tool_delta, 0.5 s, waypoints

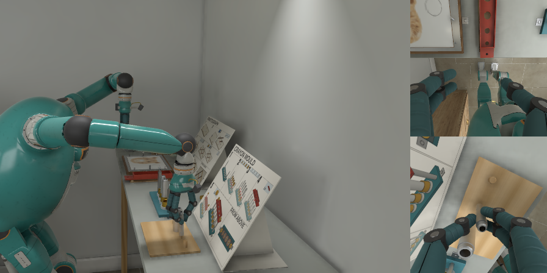R -52 496 1201, 0 100 0, -75 0 -66, 4, tips 0 -11 145, 12 11 147, -12 10 146. L -351 354 1825, 0 100 -1, 21 -1 -98, 70, tips 0 44 146, 12 -43 147, -12 -43 147. Camera 1392, 1 19 98, 100 -4 0

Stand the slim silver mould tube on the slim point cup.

R472487415500500500496t500509496i500492496m500493497 L500500500t500500500i500500500m500500500
